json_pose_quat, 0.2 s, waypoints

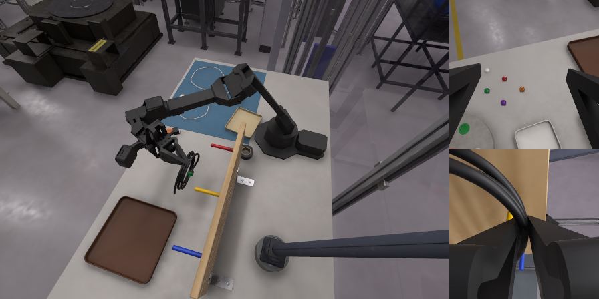R 300 -90 265, -93 36 -9, -9 3 100, 5. L 268 474 324, 79 -25 -57, -29 -96 1, 66. Camera 126 129 723, 16 -53 -83, -95 -32 2
{"right": {"position": [0.300, -0.090, 0.265], "rotation": [0.381, 0.419, -0.609, -0.555], "gripper": 0.005}, "left": {"position": [0.268, 0.474, 0.324], "rotation": [0.072, 0.876, -0.130, 0.459], "gripper": 0.066}}

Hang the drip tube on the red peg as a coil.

{"right": {"position": [0.311, -0.122, 0.269], "rotation": [0.363, 0.412, -0.618, -0.564], "gripper": 0.001}, "left": {"rotation": [0.071, 0.876, -0.130, 0.459]}}
